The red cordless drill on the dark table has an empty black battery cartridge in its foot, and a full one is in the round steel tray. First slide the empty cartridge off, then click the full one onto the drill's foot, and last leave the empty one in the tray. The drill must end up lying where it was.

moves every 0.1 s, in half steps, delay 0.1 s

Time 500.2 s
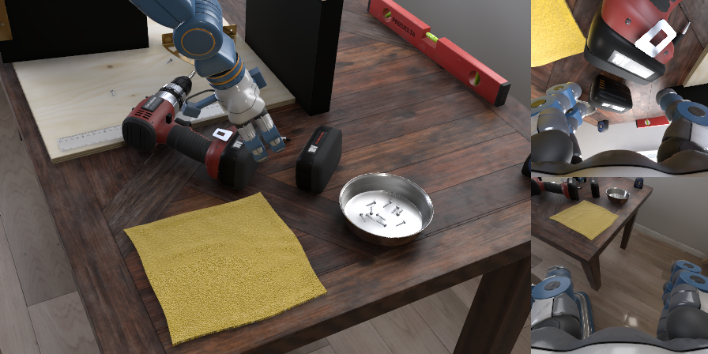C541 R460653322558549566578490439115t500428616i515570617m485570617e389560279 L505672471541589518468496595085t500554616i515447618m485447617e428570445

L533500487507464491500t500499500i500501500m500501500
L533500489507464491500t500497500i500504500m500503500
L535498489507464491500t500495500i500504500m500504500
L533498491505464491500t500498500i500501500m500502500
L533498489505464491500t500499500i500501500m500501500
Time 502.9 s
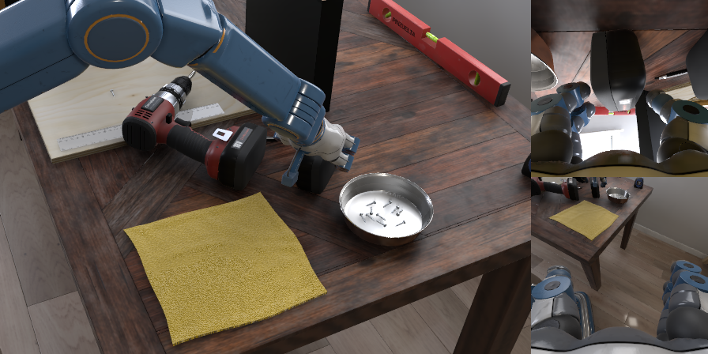C541 R460653322557549566578490439115t500428616i515570617m485570617e389560279 L530682472526577559409500541065t500545615i515457618m485457617e463590411

L506520517t500497501i500502500m500502500
L504516512t500491499i500507499m500507499
L503508506t500499500i500501500m500501500
Lt500492498i500507499m500507499
Lt500502500i501500500m500500501
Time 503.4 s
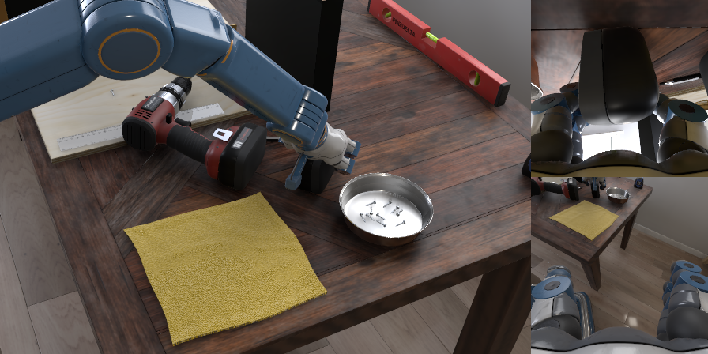C541 R460653322557549566578490439115t500428616i515570617m485570617e389560279 L531686475526577559409500541054t500538615i515462617m485462617e465595414

Lt500498500i500503500m500502500
Lt500496500i500505500m500504500
Lt500496500m500505500
Lt500496500i500505500m500505500
Lt500496500i500505500m500505500
Lt500496500i500505500m500505500
Lt500501500i499500500m500505500
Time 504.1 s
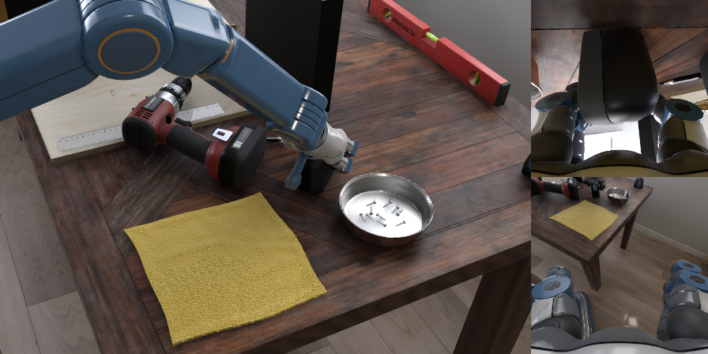C541 R460653322557549566578490439115t500428616i515570617m485570617e389560279 L531686475526576559409500541045t500534616i515467617m485467617e465595414

Li500499500m500505500
Lt500496499i500504499m500503499
Lt500485495i500512496m500509496
Lt500477490i500519493m500516493
Lt500476489i500520492m500518492
Lm500519492
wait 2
L498478500
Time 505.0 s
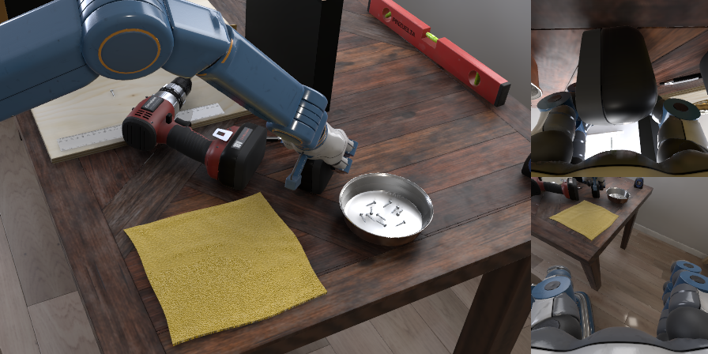C541 R460653322557549566578490439115t500428616i515570617m485570617e389560279 L531686475526576559409500541040t500531615i515468617m485470617e465595414

L500456498
L507434493500504500500
L515426480500508500500
L538442456500518500500
L558466435500530500500
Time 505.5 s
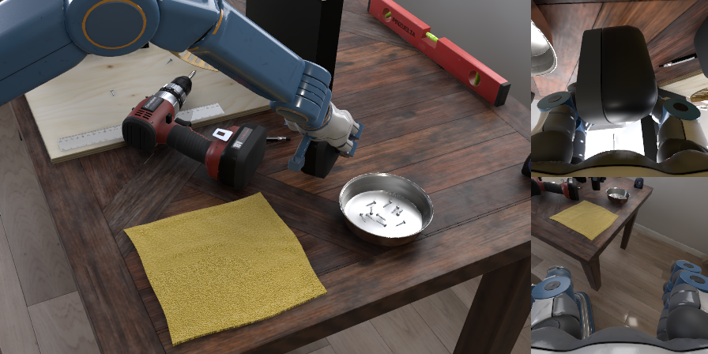C541 R460653322557549566578490439115t500428616i515570617m485570617e389560279 L533674473528577558410500543040t500531615i516469617m485470617e461588415

L568486424500534500500
L572492421500534500500
L568500422500534500500
L561506431500532498500
L540522454500522500500
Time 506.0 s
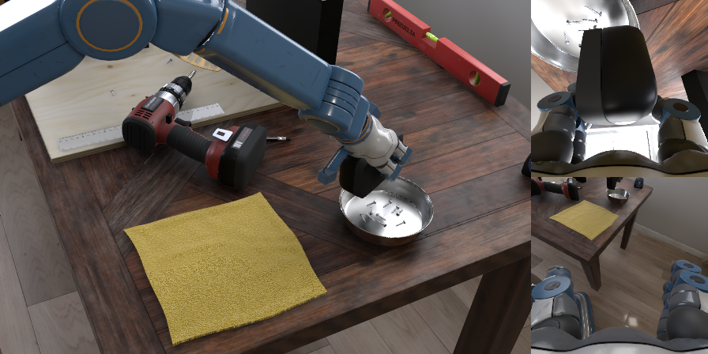C541 R460653322557549566578490439115t500428616i515570617m485570617e389560279 L551670454544577547427499569040t500531615i516469617m485470617e462589412

L517534479498510500500
L505536493
L500528500
L498518500
L498508500i499520491
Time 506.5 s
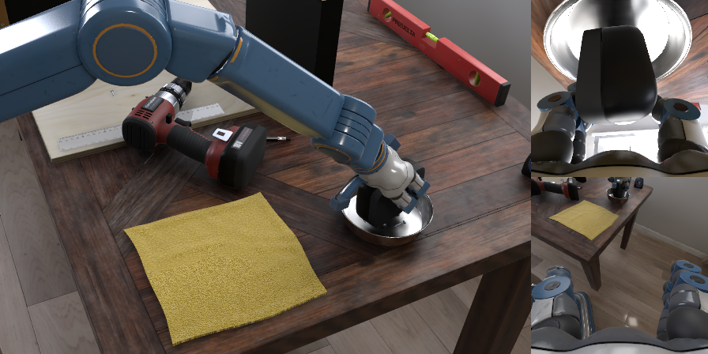C541 R460653322557549566578490439115t500428616i515570617m485570617e389560279 L557679447548577542435500576040t500531615i516468617m485470617e466596412

L498504500
L498502500
hold
hold
L498496498
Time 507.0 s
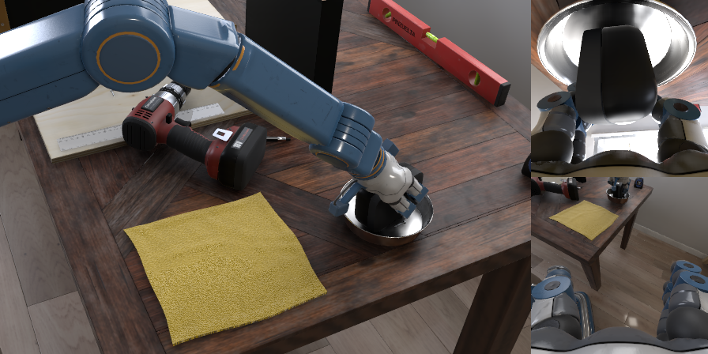C541 R460653322557549566578490439115t500428616i515570617m485570617e389560279 L557681447548577542435500576039t500531615i516469617m485470617e467598411

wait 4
L498496500
hold
hold
Lt500489496i499511497m499510497
Lt500499500i500501500m500501500
Lt500501500i500499500m500499500
Lt500501500i500499500m500499500
Lt500502499i500498499m500498499
